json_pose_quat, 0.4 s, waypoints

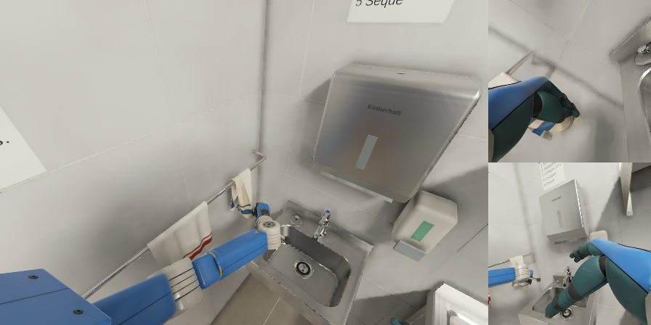R 291 -215 1208, 57 70 -44, 82 -41 41, 96, tips 15 -12 123, 21 106 124, 4 106 125. L 706 100 1017, 35 34 -88, -90 -13 -41, 0, tips 11 -55 120, 20 -42 122, 4 -64 124. Base. Head 14 36. Camera 137 19 1718, 79 20 -58, 24 -97 0
{"right": {"position": [0.291, -0.215, 1.208], "rotation": [0.110, -0.660, -0.533, -0.518], "gripper": 0.096, "thumb": [0.015, -0.012, 0.123], "index": [0.021, 0.106, 0.124], "middle": [0.004, 0.106, 0.125]}, "left": {"position": [0.706, 0.100, 1.017], "rotation": [0.248, -0.750, 0.612, -0.030], "gripper": 0.000, "thumb": [0.011, -0.055, 0.120], "index": [0.020, -0.042, 0.122], "middle": [0.004, -0.064, 0.124]}, "base": [0.000, 0.000, 0.000], "head": [0.246, 0.620]}

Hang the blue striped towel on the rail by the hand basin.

{"right": {"rotation": [0.109, -0.660, -0.532, -0.520]}, "left": {"position": [0.708, 0.109, 0.994], "rotation": [0.251, -0.750, 0.611, -0.034], "thumb": [0.019, -0.076, 0.107], "index": [0.018, -0.027, 0.114], "middle": [0.004, -0.058, 0.122]}, "base": [0.000, -0.001, 0.000]}
